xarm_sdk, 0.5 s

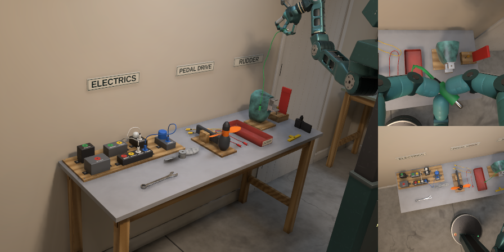R 705 -88 1441, 57 -7 -82, -27 -96 -10, 10, tips 0 -11 136, 13 7 137, -12 7 137. Base. Camera -918 1329 1773, 80 -44 -41, -45 -89 9
arm.set_servo_cartesian([704.6, -87.5, 1440.7, -173.1, -34.2, -19.5])
arm.set_gripper_position(57)
arm.move_thumb(0.0, -10.7, 136.0)
arm.move_index(12.9, 7.5, 137.3)
arm.move_middle(-12.3, 7.1, 136.7)
base.move(0.0, 0.0, 0.0)

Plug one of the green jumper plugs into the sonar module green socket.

arm.set_servo_cartesian([704.4, -88.3, 1440.6, -173.1, -34.2, -20.0])
arm.set_gripper_position(0)
arm.move_thumb(0.0, -6.7, 133.1)
arm.move_index(-1.1, 2.5, 127.3)
arm.move_middle(0.7, 3.1, 126.8)
base.move(9.8, 0.2, 2.2)
